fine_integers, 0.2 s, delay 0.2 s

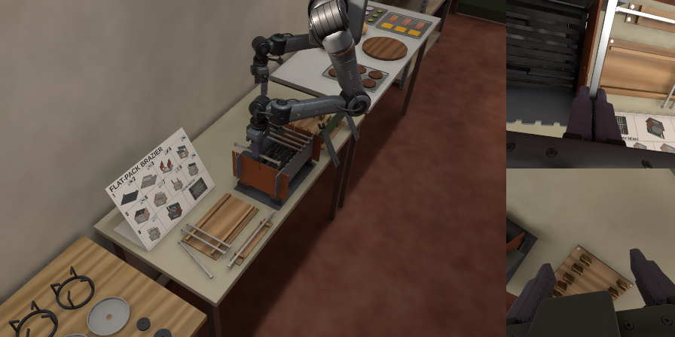R 275 -161 233, 0 0 -100, 34 -94 0, 94. L 266 306 234, 6 10 -99, 50 86 11, 7. Base. Camera 196 1592 1389, 5 -72 -69, -100 -6 0
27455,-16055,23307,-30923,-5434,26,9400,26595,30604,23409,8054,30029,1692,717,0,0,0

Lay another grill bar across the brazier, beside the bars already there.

27478,-16067,23318,-30924,-5433,10,9400,21130,22799,24302,8109,30288,407,15,3,-15,-2
